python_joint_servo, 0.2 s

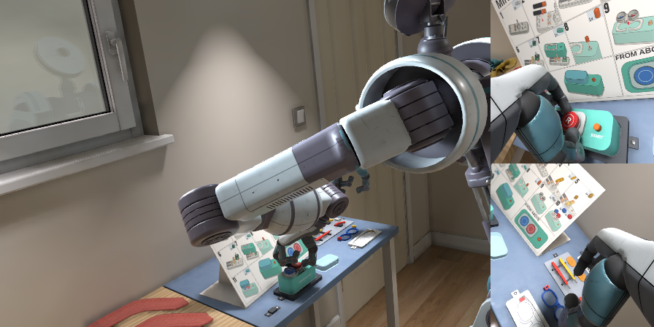R joints 13 51 -4 132 52 -75 6, 505 -282 180, 0 0 -100, 86 50 0, 21, tips 24 29 133, 25 86 135, 9 54 92. L joints 81 37 -107 128 27 -105 133, 480 98 67, 2 1 -100, -80 -59 -2, 15, tips 24 -33 133, 26 -83 135, 9 -54 92. Torso joints 533. Base. Camera -361 1078 740, 69 -68 -24, -72 -68 -14
right.servo_j([0.231, 0.885, -0.066, 2.305, 0.910, -1.306, 0.100])
right.gripper.move(0.021)
right.move_thumb(0.024, 0.029, 0.133)
right.move_index(0.025, 0.086, 0.135)
right.move_middle(0.009, 0.054, 0.092)
left.servo_j([1.410, 0.652, -1.867, 2.238, 0.473, -1.838, 2.318])
left.gripper.move(0.015)
left.move_thumb(0.024, -0.033, 0.133)
left.move_index(0.026, -0.083, 0.135)
left.move_middle(0.009, -0.054, 0.092)
torso.move(0.533)
base.move(0.000, 0.000, 0.000)

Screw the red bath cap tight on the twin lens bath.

right.servo_j([0.229, 0.884, -0.064, 2.304, 0.911, -1.304, 0.098])
right.gripper.move(0.020)
right.move_middle(0.009, 0.054, 0.093)
left.servo_j([1.410, 0.641, -1.868, 2.233, 0.474, -1.855, 2.323])
left.gripper.move(0.012)
left.move_thumb(0.024, -0.036, 0.133)
left.move_index(0.026, -0.084, 0.135)
left.move_middle(0.009, -0.055, 0.093)
